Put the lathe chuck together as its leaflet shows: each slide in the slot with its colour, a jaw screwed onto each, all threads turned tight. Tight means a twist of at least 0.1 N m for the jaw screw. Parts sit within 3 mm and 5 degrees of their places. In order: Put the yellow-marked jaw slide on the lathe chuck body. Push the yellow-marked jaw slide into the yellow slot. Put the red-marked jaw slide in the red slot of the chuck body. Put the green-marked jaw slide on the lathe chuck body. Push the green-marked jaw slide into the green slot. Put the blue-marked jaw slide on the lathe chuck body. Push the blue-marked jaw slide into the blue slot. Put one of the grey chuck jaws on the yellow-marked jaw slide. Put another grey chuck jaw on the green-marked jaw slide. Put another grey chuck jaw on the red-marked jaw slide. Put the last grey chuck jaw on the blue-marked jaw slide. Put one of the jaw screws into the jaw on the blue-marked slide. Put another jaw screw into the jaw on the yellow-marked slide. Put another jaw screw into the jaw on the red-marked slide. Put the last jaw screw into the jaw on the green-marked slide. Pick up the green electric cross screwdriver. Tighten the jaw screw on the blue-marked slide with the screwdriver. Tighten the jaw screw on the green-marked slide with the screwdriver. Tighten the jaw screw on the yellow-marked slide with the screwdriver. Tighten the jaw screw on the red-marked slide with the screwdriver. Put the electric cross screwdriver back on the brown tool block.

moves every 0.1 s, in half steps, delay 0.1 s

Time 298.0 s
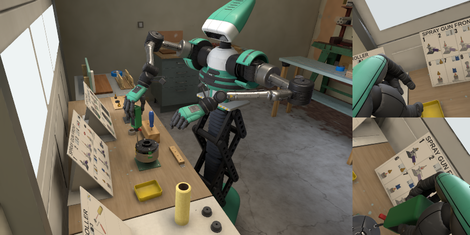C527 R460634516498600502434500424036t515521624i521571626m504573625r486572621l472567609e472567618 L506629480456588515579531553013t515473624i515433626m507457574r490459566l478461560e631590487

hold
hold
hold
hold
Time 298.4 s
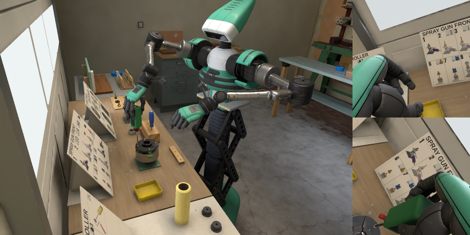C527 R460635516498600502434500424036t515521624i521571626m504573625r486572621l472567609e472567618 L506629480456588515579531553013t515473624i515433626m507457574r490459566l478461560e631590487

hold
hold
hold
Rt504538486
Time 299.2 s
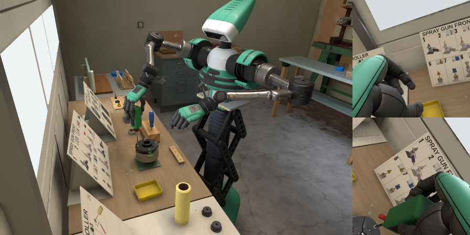C527 R459635516498600502434500425036t515521624i521571626m504573625r486572621l472567609e472567618 L506629480456588515579531553013t515473624i515433626m507457574r490459566l478461560e631590487

hold
hold
hold
R502512501
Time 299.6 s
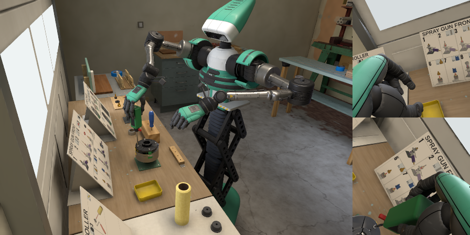C527 R459635516498600502434500425036t515521624i521571626m504573625r486572621l472567609e472567618 L506629480456588515579531553013t515473624i515433626m507457574r490459566l478461560e631590487

hold
hold
hold
hold
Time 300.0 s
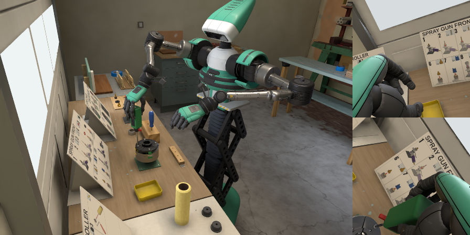C527 R460635516498600502434500425036t515521624i521571626m504573625r486572621l472567609e472567617 L506629480456588515579531553013t515473624i515433626m507457574r490459566l478461560e631590487

hold
hold
R499512502
hold
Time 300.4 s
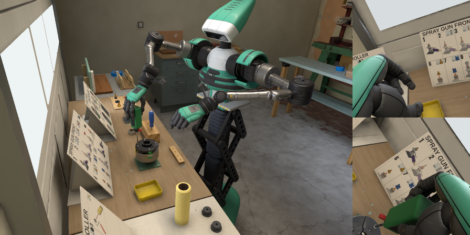C527 R460635516498600502434500425036t515521624i521571626m504573625r486572621l472567609e472567617 L506629480456588515579531553013t515473624i515433626m507457574r490459566l478461560e631590487

hold
R499512502503502499500
hold
hold
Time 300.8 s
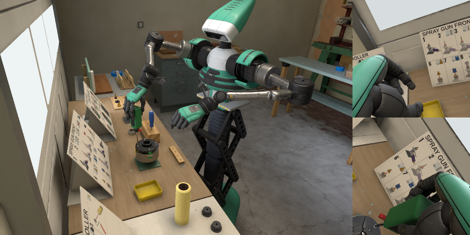C527 R460635516498600502433500425036t515521624i521571626m504573625r486572621l472567609e472567617 L506629481456588515579531553013t515473624i515433626m507457574r490459566l478461560e631590487

hold
hold
hold
hold
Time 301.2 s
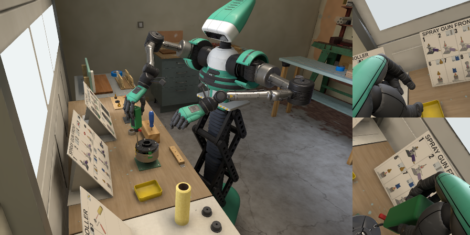C527 R460635516498600502433500426036t515521624i521571626m504573625r486572621l472567609e472567617 L506629480456588515579531553013t515473624i515433626m507457574r490459566l478461560e631590487

hold
R499510502
R499512502
hold
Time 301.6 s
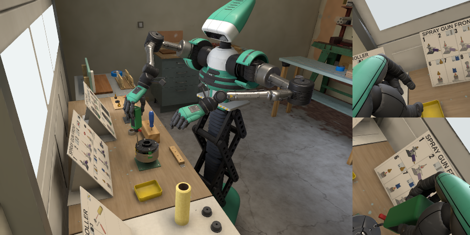C527 R459636516498600502433500425036t515521624i521571626m504573625r486572621l472567609e472567617 L506629480456588515579531553013t515473624i515433626m507457574r490459566l478461560e631590487

hold
hold
hold
hold
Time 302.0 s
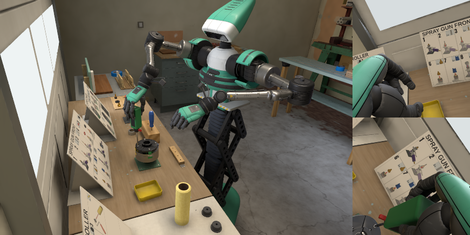C527 R460636516498600502434500425036t512521624i521571625m505573625r486573621l472567609e472567617 L506629481456588515579531553013t515473624i515433626m507457574r490459566l478461560e631590487

Rt510538486i499481494
hold
R499512502501504498500t517540486i499484496m499488497r501494499
R497512501
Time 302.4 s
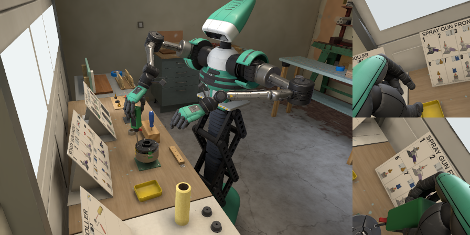C527 R460636516498600502435500424036t505519623i522567624m505573625r487575621l472567609e472567617 L506629481456588515579531553013t515473624i515433626m507457574r490459566l478461560e631590487

Rt521541486i498487496
hold
Rt523541485i498486496
hold
Rt524542485
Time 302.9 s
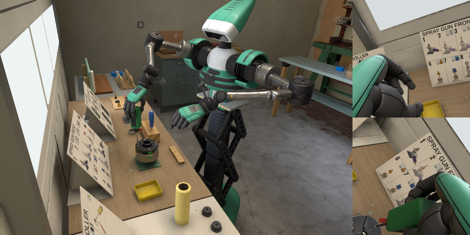C527 R460636516498600502435500424036t505519623i522567625m505573625r487576621l472567609e472567617 L506629481456588515579531553013t515473624i515433626m507457574r490459566l478461560e631590487

hold
hold
hold
R499502502503498499500
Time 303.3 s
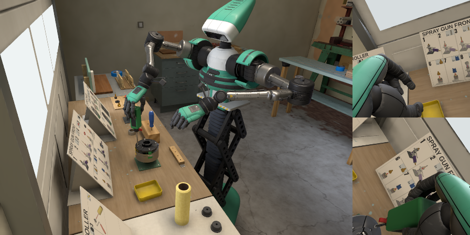C527 R460636516498600502435500424036t506519624i522568625m505573625r487576621l472567609e472567618 L506629481456588515579531553013t515473624i515433626m507457574r490459566l478461560e631590487

R499490502503488499500
R499486502501484498500t523541484i498484495m498487496r500494499
R500484500498486499500
R502482501499486502500
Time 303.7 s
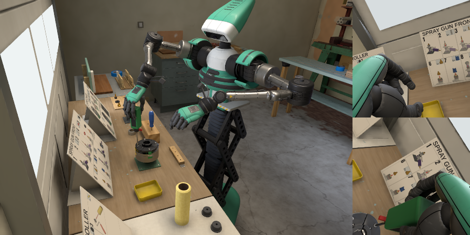C527 R460635517499600503444501417037t512520624i522570626m504573626r486574621l472567609e471568620 L505630480456588515579531553013t515473624i515433626m507457574r490459566l478461560e631590487

R502480501499486502500
R502478501500488500500i499481494m500488496r500495499
R503476499498490499500
R504472499498492499500t503538486i499479493m501488496r502495499
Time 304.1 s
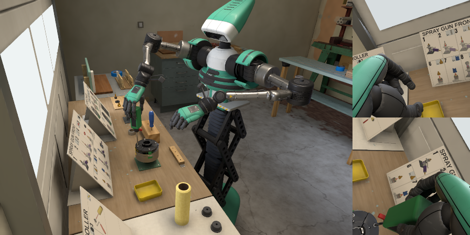C527 R460635517498600503455501411036t517521624i522571626m503573626r486572621l472567609e470569622 L505630480456588515579531553013t515473624i515433626m507457574r490459566l478461560e631590487

R504464499499494502500
R504456499499498502500
R508476507
R509488516503508499500
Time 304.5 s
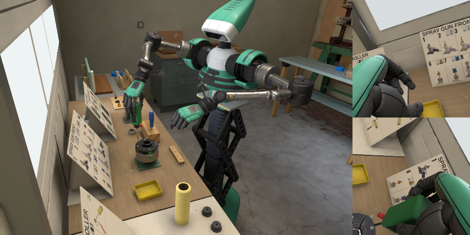C527 R460629517497600501459500409036t518521624i522571626m504572625r487571621l472567609e470568623 L506629480456588515579531553013t515473624i515433626m507457574r490459566l478461560e631590487

R512496525500516500500
R517502538500522500500
R523502544502524501500
R526506547502524501500
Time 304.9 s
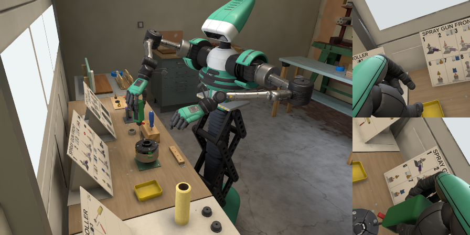C527 R463628522498600502449500414036t518521624i522572626m504572625r487571621l472567609e470565626 L505630480456588515579531553013t515473624i515433626m507457574r490459566l478461560e631590487

R523510542501524503500
R518512534501520503500
R514512526502514501500e503488510
hold
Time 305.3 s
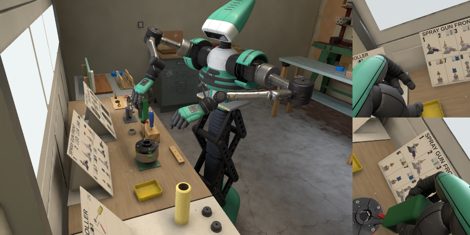C527 R467631530496600502436500423036t518521624i522572626m504572625r487571621l472567609e470562630 L506630480456588515579531553013t515473624i515433626m507457574r490459566l478461560e631590487

R502500505
hold
hold
R497500501
R492506504
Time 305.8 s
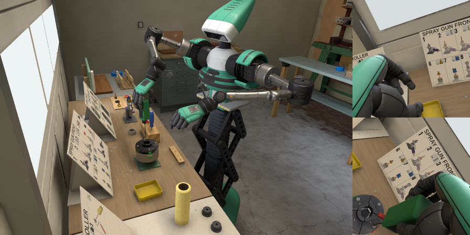C527 R467631532497600503435500424036t518521624i522572626m504572625r487571621l472567609e470561631 L505630480456588515579531553013t515473624i515433626m507457574r490459566l478461560e631590487

R490512505
R495512502
R500510500
R502510501
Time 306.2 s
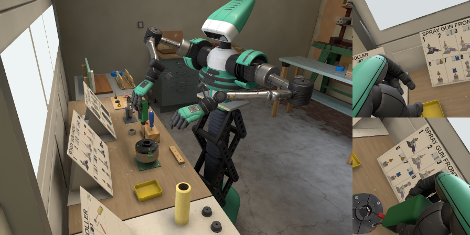C527 R466634532497600503435500424036t518521624i522572626m504572625r487571621l472567609e469563631 L505630480456588515579531553013t515473624i515433626m507457574r490459566l478461560e631590487

R502512501
R501512503
R499512502
hold
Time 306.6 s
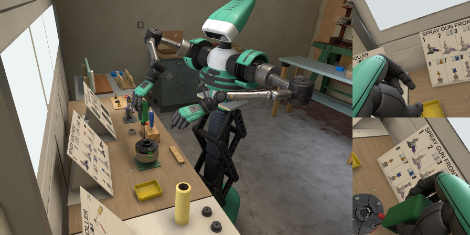C527 R466634532496600503435500424036t518521624i522572625m504572625r487571621l472567609e469563631 L506629480456588515579531553013t515473624i515433626m507457574r490459566l478461560e631590487

hold
R499510502502502501500
hold
R501510503
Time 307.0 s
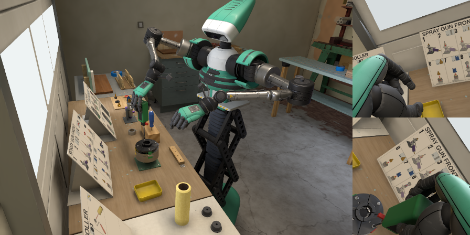C527 R466634532496600503435500424036t518521624i522572625m504572625r487571621l472567609e469563631 L506630480456588515579531553013t515473624i515433626m507457574r490459566l478461560e631590487

hold
R499512502
hold
R499510502
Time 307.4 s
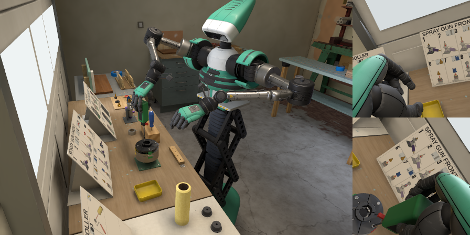C527 R466635532496600503434499425036t518521624i522572625m504572625r487571621l472567609e469563631 L506629480456588515579531553013t515473624i515433626m507457574r490459566l478461560e631590487

R499510502501502498500
hold
hold
hold
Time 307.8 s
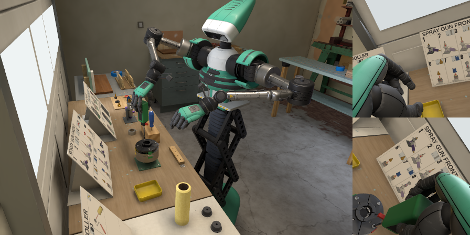C527 R466635532496600503434500425036t518521624i522572625m504572625r487571621l472567609e469563631 L506629480456588515579531553013t515473624i515433626m507457574r490459566l478461560e631590487

hold
hold
R499512502
hold
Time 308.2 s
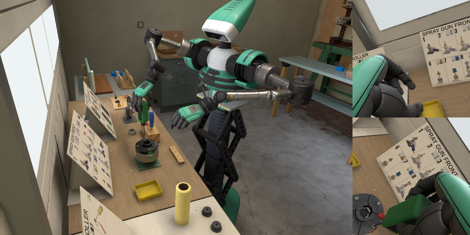C527 R466635532496600503434500425036t518521624i522572625m504572625r487571621l472567609e469563631 L506629480456588515579531553013t515473624i515433626m507457574r490459566l478461560e631590487

hold
hold
hold
hold
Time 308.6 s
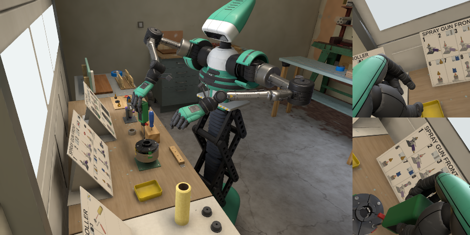C527 R466635532496600503434500425036t518521624i522572625m504572625r487571621l472567609e469563630 L506629480456588515579531553013t515473624i515433626m507457574r490459566l478461560e631590487

hold
hold
hold
R501512504
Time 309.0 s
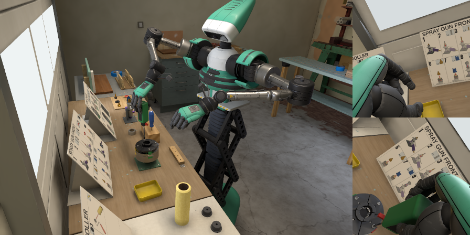C527 R466635532496600503434500425036t518521624i522572625m504572625r487571621l472567609e469563630 L506629480456588515579531553013t515473624i515433626m507457574r490459566l478461560e631590487

hold
hold
R499510502
hold
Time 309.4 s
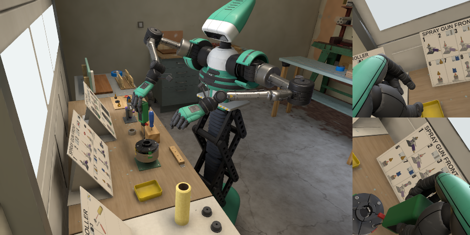C527 R466635532496600503434500425036t518521624i522572625m504572625r487571621l472567609e469563631 L506629480456588515579531553013t515473624i515433626m507457574r490459566l478461560e631590487

hold
R499512502
hold
hold
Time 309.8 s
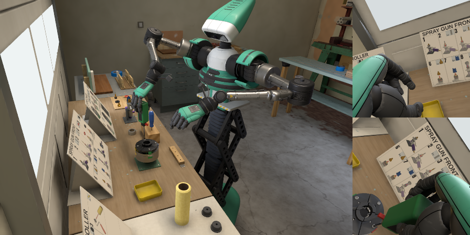C527 R466635532496600503434500425036t518521624i522572625m504572625r487571621l472567609e469563630 L506629480456588515579531553013t515473624i515433626m507457574r490459566l478461560e631590487

hold
hold
hold
hold
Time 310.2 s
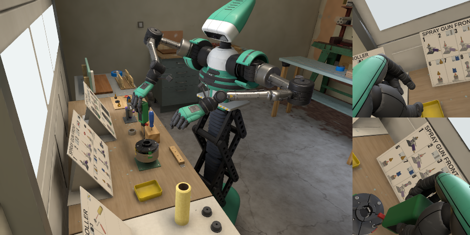C527 R466635532496600503434500425036t518521624i522572625m504572625r487571621l472567609e469563630 L506629480456588515579531553013t515473624i515433626m507457574r490459566l478461560e631590487

hold
hold
R499510502500502500500
R499512502
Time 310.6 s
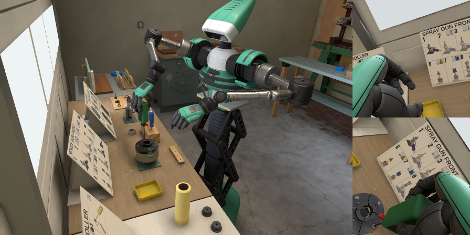C527 R466635532496600503434500425036t518521624i522572625m504572625r487571621l472567609e469563630 L506629480456588515579531553013t515473624i515433626m507457574r490459566l478461560e631590487

hold
hold
hold
hold
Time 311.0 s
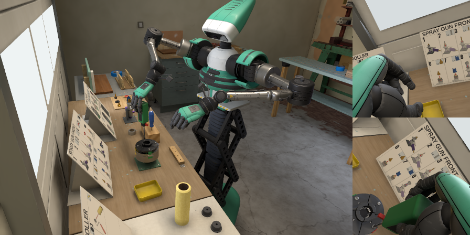C527 R466636532496600502433499426036t517521624i522572625m504572625r487571621l472567609e469563630 L506629480456588515579531553013t515473624i515433626m507457574r490459566l478461560e631590487

hold
hold
R499510504503502499500
Rt508538486i498481494
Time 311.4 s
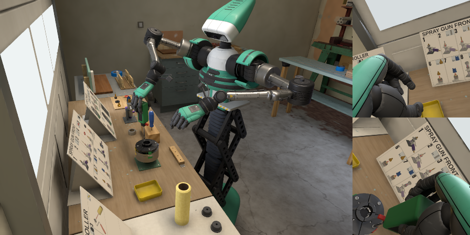C527 R466636532496600502434499425036t513521624i522571625m504573625r487573621l472567609e469564630 L506629481456588515579531553013t515473624i515433626m507457574r490459566l478461560e631590487

R497510501
R497512501t514539486i498484496r500494499
Rt517540485
hold
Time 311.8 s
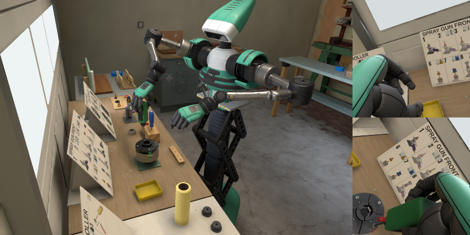C527 R466636532496600503434499425036t507520624i522568624m505573625r487576621l472567609e469564630 L506629481456588515579531553013t515473624i515433626m507457574r490459566l478461560e631590487

Rt521541485
hold
Rt522541485
Rt523541484m498487497
hold
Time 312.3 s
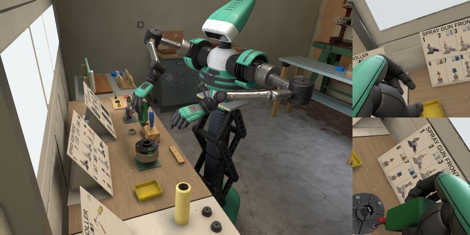C527 R466636532496600503435499424036t507520624i522568625m505574625r486576621l472567609e469564631 L506629481456588515579531553013t515473624i515433626m507457574r490459566l478461560e631590487

R497510503501508498500
hold
hold
R497500501503498499500
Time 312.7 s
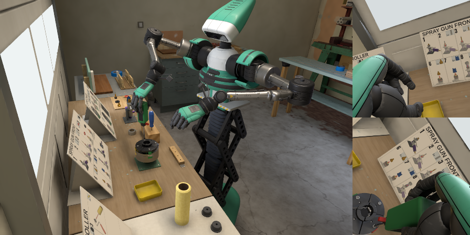C527 R466636532496600502435499424036t508520624i522568625m504574625r486575621l472567609e469564631 L506629480456588515579531553013t515473624i515433626m507457574r490459566l478461560e631590487

R497490501503488499500
R497484501500484500500
R497482501498486499500
R499480502498488499500t518541484i498482495r500495499
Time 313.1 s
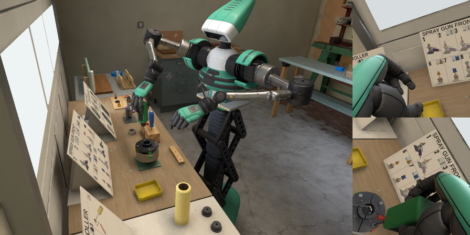C527 R466635532496600503444500417037t514520624i522570626m504573626r486573621l472567609e469564633 L505630480456588515579531553013t515473624i515433626m507457574r490459566l478461560e631590487

R502478501500486500500
R503478499499488502500
R503476499499490502500t502538486i498479493m501487496r502495499
R504470499500492500500
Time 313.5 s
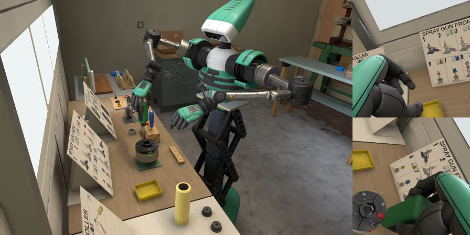C527 R466635532496600502455500411036t519521625i522571626m503573626r486571621l472567609e468565636 L505630480456588515579531553013t515473624i515433626m507457574r490459566l478461560e631590487

R504464499500494500500
R506478506503496499500
R503480503
R499486502
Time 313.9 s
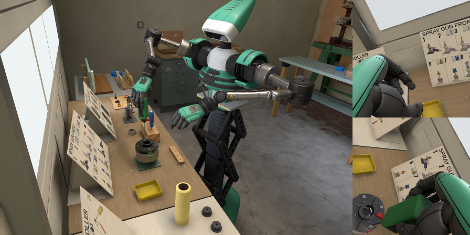C527 R467629532496600502459500409036t518521624i522572626m504573626r486571621l472567609e468564637 L506629480456588515579531553013t515473624i515433626m507457574r490459566l478461560e631590487

hold
hold
hold
R502498501
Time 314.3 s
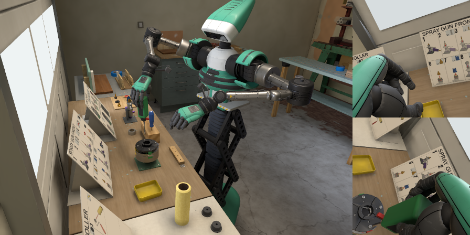C527 R466628532496600502459500409036t518521624i522572626m504573626r486571621l472567609e468563637 L505630480456588515579531553013t515473624i515433626m507457574r490459566l478461560e631590487

hold
B499498500
B498492500
B495483500
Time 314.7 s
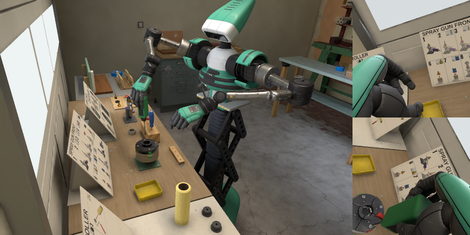C527 R466628532496600502459500409036t518521624i522572626m504573626r486571621l472567609e468563638 L505630480456588515579531553013t515473624i515433626m507457574r490459566l478461560e631590487

B492475500
B489467500
B488460500
B486455500
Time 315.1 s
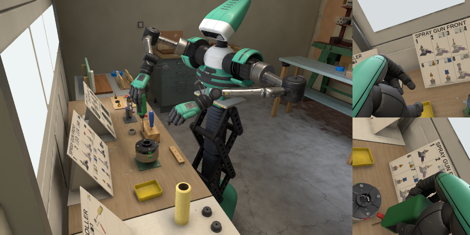C527 R462628544496600502459501409036t518521624i522572626m504573626r486571621l472567609e465563647 L501630492456588515579531553013t515473624i515433626m507457574r490459566l478461560e628590496

B485453500
B485452500
B485452500
B485454500
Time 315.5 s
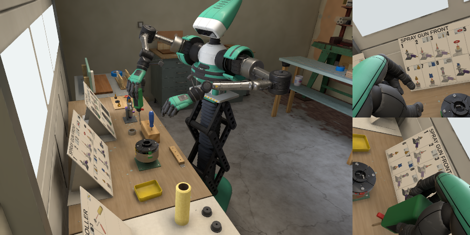C527 R455628563496600502459500409036t518521624i522572626m504573626r486571621l472567609e458564666 L494630511456588515579531553013t515473624i515433626m507457574r490459566l478461560e621590515

B487458500
B489463500
B491470500
B493479500
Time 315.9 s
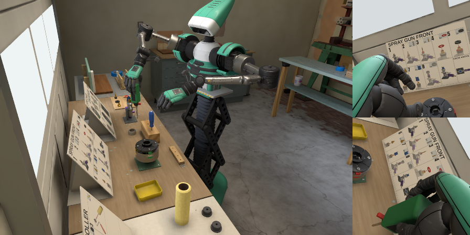C527 R449628581496600502459500409036t518521624i522572626m504573626r486571621l472567609e452564683 L488629529456588515579531553013t515473624i515433626m507457574r490459566l478461560e615590533

B496488500
hold
hold
hold
